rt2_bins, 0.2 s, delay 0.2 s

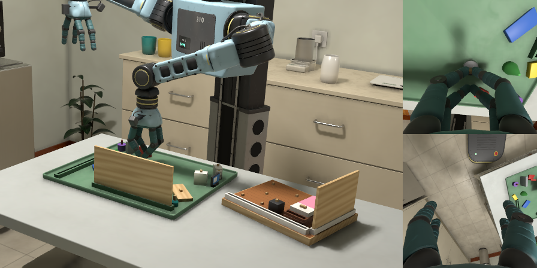R 432 -197 294, 0 0 -100, 0 100 0, 112, tips 19 -66 131, 19 66 131, -19 66 131, -19 -66 131. L 420 185 44, 0 -1 -100, 49 -87 1, 1, tips 18 10 131, 19 -7 132, -19 -5 130, -19 6 130. Base. Camera 1240 1401 577, -61 -73 -31, -78 63 6

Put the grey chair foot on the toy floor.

0 128 128 128 128 128 128 0 128 128 128 128 128 128 128 128 128 128 128 128 111 167 136 128 128 117 255 128 128 128 128 128 128 128 128 128 128 128 128 128 128 128
